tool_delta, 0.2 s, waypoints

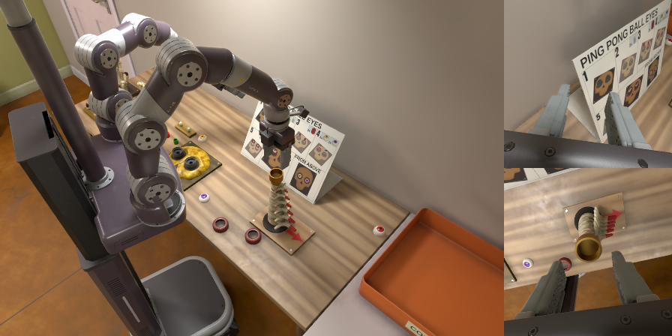R 35 769 793, -1 100 0, 66 0 -76, 59. L -75 825 1237, 81 58 -11, -14 1 -99, 46. Base. Camera 1093, -3 71 70, 100 5 0

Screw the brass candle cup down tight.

done
